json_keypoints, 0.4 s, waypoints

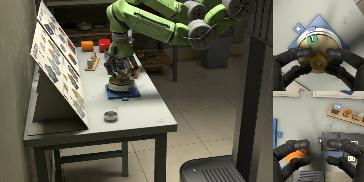R 534 -117 126, 34 3 -94, 8 -100 0, 30, tips 18 -23 131, 18 23 131, -18 23 131, -18 -23 131. L 557 114 63, 0 0 -100, -69 72 0, 25, tips 19 21 131, 18 -20 131, -18 -20 131, -18 20 130. Base. Camera 748 1464 605, -17 -90 -40, -98 19 -1
{"right": {"points": [493.2, -120.8, 239.4, 531.7, -92.4, 126.6, 535.6, -141.9, 126.4], "thumb": [18.4, -22.8, 130.7], "index": [18.4, 22.9, 130.7], "middle": [-18.4, 22.7, 130.8], "ring": [-18.4, -22.9, 130.7]}, "left": {"points": [557.0, 114.3, 182.6, 541.1, 130.4, 62.6, 572.0, 98.3, 62.5], "thumb": [18.8, 20.6, 130.7], "index": [18.4, -20.0, 130.9], "middle": [-18.4, -20.3, 130.5], "ring": [-18.4, 20.4, 130.4]}, "base": [0.0, 0.0, 0.000]}

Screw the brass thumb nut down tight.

{"right": {"points": [493.3, -120.8, 239.4, 531.8, -92.4, 126.6, 535.6, -141.8, 126.3], "thumb": [18.4, -22.7, 130.7], "index": [18.4, 23.4, 130.7], "middle": [-18.4, 22.6, 130.6], "ring": [-18.4, -23.4, 130.6]}, "left": {"points": [556.7, 114.3, 182.6, 539.5, 111.5, 62.6, 573.9, 116.7, 62.6], "thumb": [18.8, 15.6, 130.7], "index": [18.4, -14.8, 130.9], "middle": [-18.4, -15.2, 130.5], "ring": [-18.4, 15.4, 130.4]}, "base": [0.0, 0.1, 0.000]}
